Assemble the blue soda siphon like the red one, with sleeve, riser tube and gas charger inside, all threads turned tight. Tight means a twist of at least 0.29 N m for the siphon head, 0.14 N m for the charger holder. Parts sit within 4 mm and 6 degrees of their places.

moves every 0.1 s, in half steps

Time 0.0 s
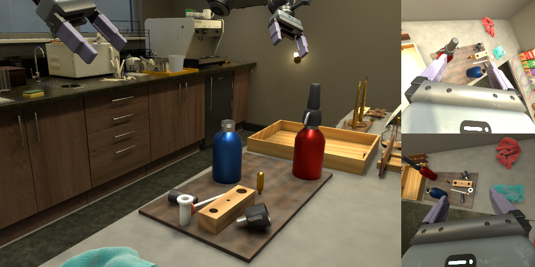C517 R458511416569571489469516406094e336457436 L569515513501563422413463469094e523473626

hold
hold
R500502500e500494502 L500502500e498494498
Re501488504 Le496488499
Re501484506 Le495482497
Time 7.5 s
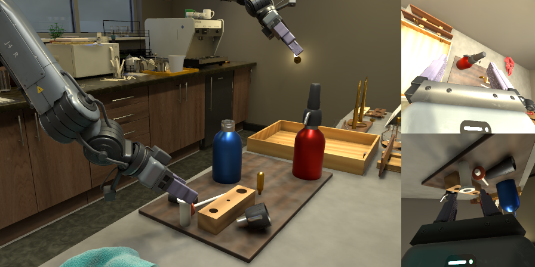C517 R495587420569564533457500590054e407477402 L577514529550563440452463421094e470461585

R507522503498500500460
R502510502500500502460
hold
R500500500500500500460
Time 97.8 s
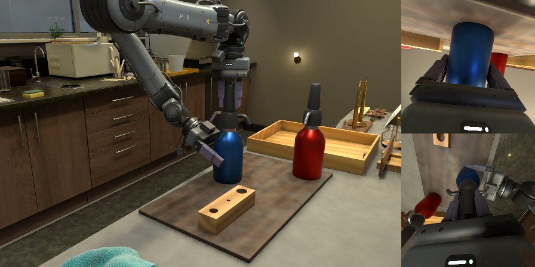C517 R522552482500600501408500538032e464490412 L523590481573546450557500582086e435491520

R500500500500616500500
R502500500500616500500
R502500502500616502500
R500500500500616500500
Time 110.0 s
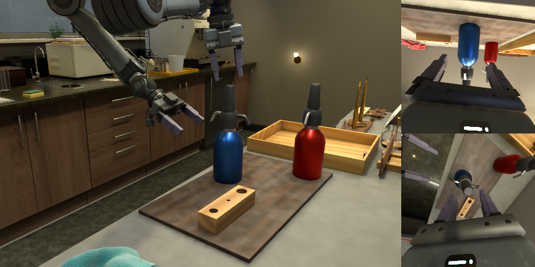C517 R520532481517598508598482513052e472490400 L495571500573547450561489579093e400479527

R494492493484408483500 L490482508
R494492491482408483500 L495494503
R496494493482408481500
R497492495482408481500
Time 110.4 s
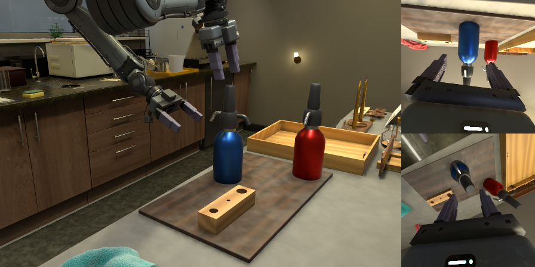C517 R519530479524597510562477575052e472490393 L494570501573547450561488578093e398477527

R494494493480410482500
R497494495477412480500
R499492496477410480500
R499492494477410480500
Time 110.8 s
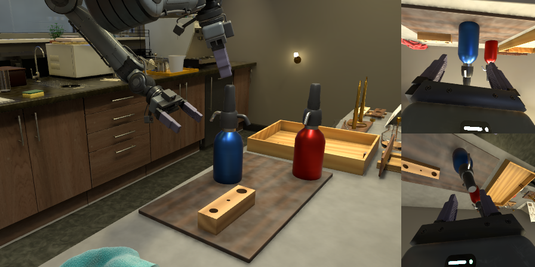C517 R519528478531594512497488599052e473488387 L494570501573547450561489578093e398477527

R496494493475412479500
R497494495475412479500
R499494496475412479500
R495494495473412477500
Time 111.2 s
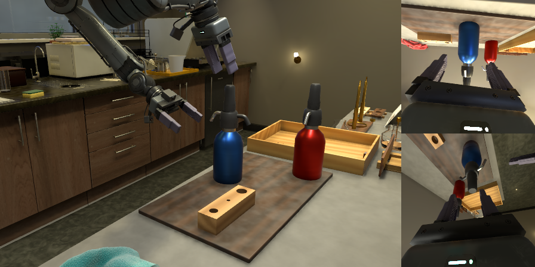C517 R518527477537591517435512575052e476486380 L494570501573547450561489578093e398477527

R495494495472412475500
R495494495472414475500
R495494495470414476500
R495494495470414474500
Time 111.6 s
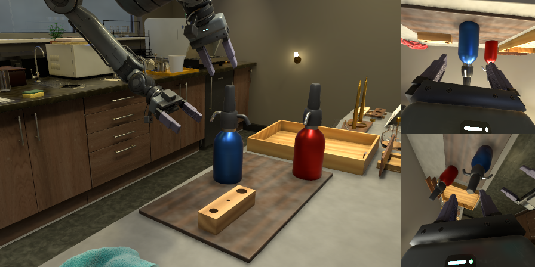C517 R517526475541588523409538515052e483482374 L494570500573547450561489578093e398477527

R495494495470414474500
R496492493470414474500e564462486
R493494495469416472500e581450488
R497494495471416470500
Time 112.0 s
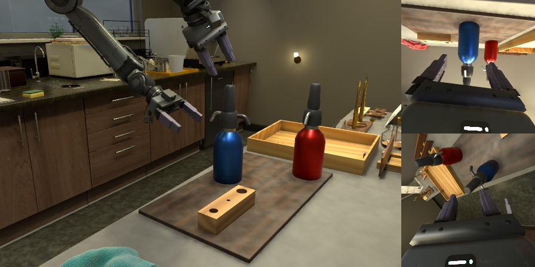C517 R515524474543585531432552449052e499473371 L494570501573547450561488578093e398477527

R493494495471416471500
R495492495471416470500
R493494495471418470500
R494494493473424469500e576408522
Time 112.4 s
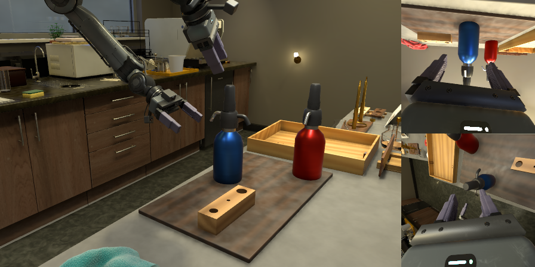C517 R514522473541583538490546412052e519454372 L494570500573547450561489578093e398477527

R492496493478432472500
R497496495481444478500
R497498495486460485500
R495498497492474490500
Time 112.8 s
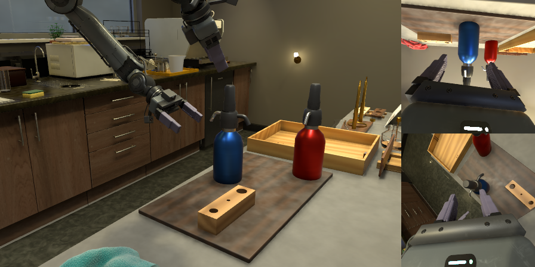C517 R513522472538582543530533410052e529439376 L494570501573547450561489578093e398477527

R498500498495486495500
hold
hold
hold
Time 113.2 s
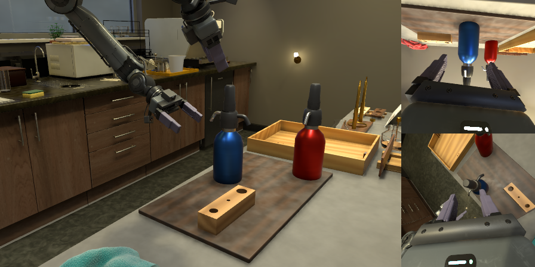C517 R513522472538582543534531411052e530437377 L494570500573547450561489578093e398477527

hold
hold
hold
hold
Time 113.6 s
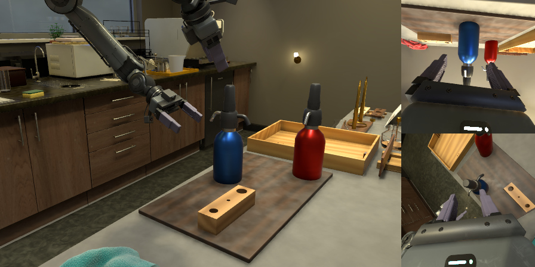C517 R513522472538582543534531411052e530438377 L494570500573547450561489578093e398477527

hold
hold
hold
hold
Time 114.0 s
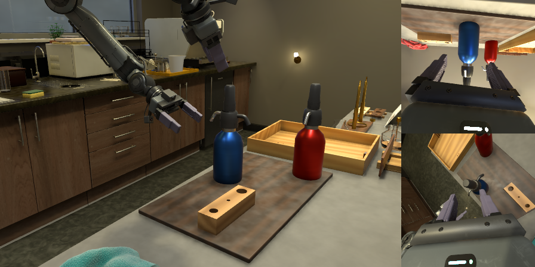C517 R513522472538582543534531411052e530438377 L494570500573547450561489578093e398477527

done
